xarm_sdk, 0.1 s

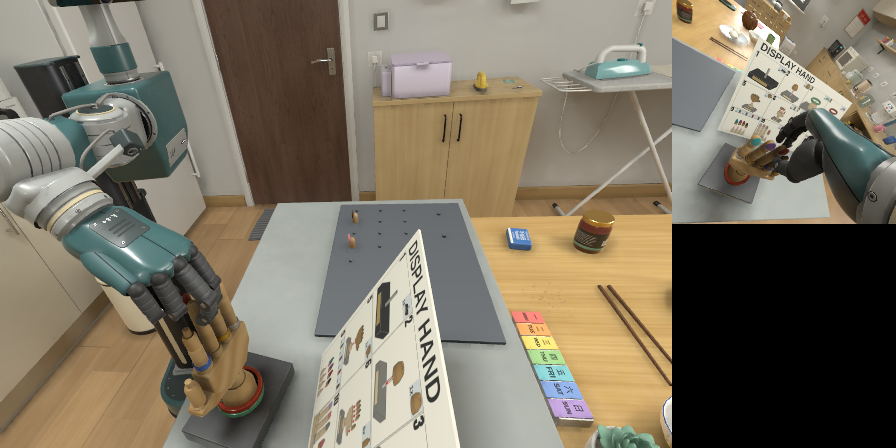R 321 -557 231, 10 -2 -99, 91 -41 10, 22, tips 15 28 124, 24 65 125, 6 66 126, -10 40 65, -22 40 59. Base. Camera 498 -838 513, -1 83 -55, 100 -5 -9
arm.set_servo_cartesian([320.7, -556.8, 231.0, 174.1, -1.4, 66.0])
arm.set_gripper_position(196)
arm.move_thumb(14.9, 28.3, 124.2)
arm.move_index(24.1, 65.4, 125.2)
arm.move_middle(6.5, 65.6, 125.6)
arm.move_ring(-9.9, 40.2, 65.5)
arm.move_little(-21.7, 39.5, 59.4)
base.move(0.0, 0.0, 0.0)

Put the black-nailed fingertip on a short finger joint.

arm.set_servo_cartesian([322.5, -554.1, 256.4, 174.0, -1.4, 66.0])
arm.set_gripper_position(224)
arm.move_thumb(15.0, 27.2, 124.2)
arm.move_index(24.1, 67.4, 125.2)
arm.move_middle(6.5, 66.6, 125.6)
arm.move_ring(-10.0, 40.2, 65.6)
arm.move_little(-21.5, 39.6, 59.5)
base.move(-0.1, 0.2, 0.0)
